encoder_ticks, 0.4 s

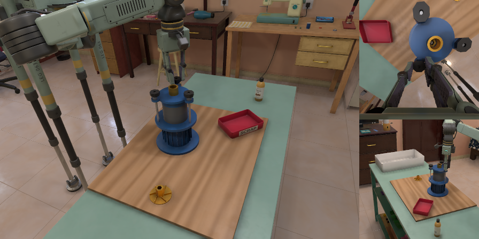R joints 48 102 -75 121 -72 97 102, 607 100 232, 0 0 -100, -44 -90 0, 27. Torso joints 572. Base. Camera 1096 -421 572, -56 59 -58, 76 65 -6
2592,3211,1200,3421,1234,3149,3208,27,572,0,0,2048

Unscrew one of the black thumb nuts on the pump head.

2588,3202,1206,3419,1229,3159,2600,0,572,0,0,2048
